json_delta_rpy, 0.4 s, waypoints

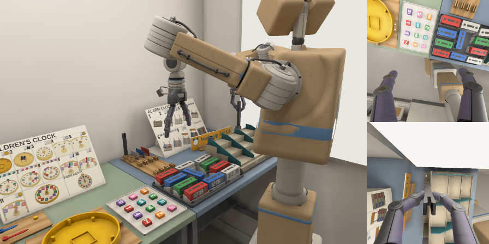R 413 -572 232, -7 -19 -98, -96 27 1, 10, tips 0 -13 145, 0 13 146. L 368 179 339, 0 0 -100, 0 -100 0, 126, tips 0 75 146, 0 -74 147. Base. Camera -137 957 636, 51 -81 -29, -85 -52 -3

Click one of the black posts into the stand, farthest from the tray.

{"right": {"position": {"x": 1.6, "y": 0.0, "z": -5.6}, "rotation": {"roll": -1.4, "pitch": -0.3, "yaw": 0.5}, "grip": 0.00, "thumb": {"thumb_x": 0.0, "thumb_y": 19.0, "thumb_z": -10.0}, "index": {"index_x": 0.0, "index_y": -30.4, "index_z": -15.9}}, "left": {"position": {"x": 0.0, "y": 0.1, "z": 0.0}, "rotation": {"roll": -0.1, "pitch": -0.1, "yaw": 0.0}}, "base": {"forward": 0.0, "left": 0.1, "turn_left": 0.0}}
